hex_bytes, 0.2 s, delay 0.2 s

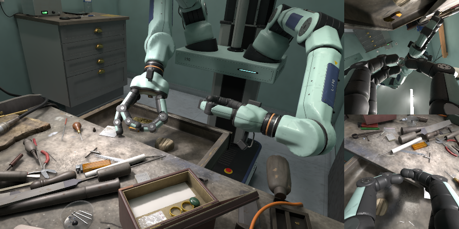R -69 351 588, -14 69 -71, -99 -7 13, 17, tips 0 -8 158, 15 6 159, -15 58 178. L 112 284 648, -79 1 61, -59 -31 -75, 10, tips 0 19 159, 15 -15 160, -15 -12 160. Camera 453, 3 45 89, 100 -6 0

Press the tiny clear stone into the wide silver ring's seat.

800800800800800800DF780080080080080080080080C80E800800800800800800FFF800800800800800800800800800
